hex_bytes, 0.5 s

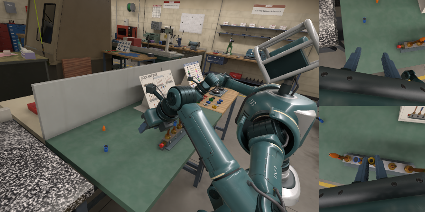R 179 385 883, -57 81 13, 22 0 97, 16. L -5 320 510, -38 78 49, 80 1 60, 50. Base. Camera 586, 4 42 91, 99 -10 0

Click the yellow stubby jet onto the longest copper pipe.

7887F98B1800800800FEE8008008008008008008C3800800800
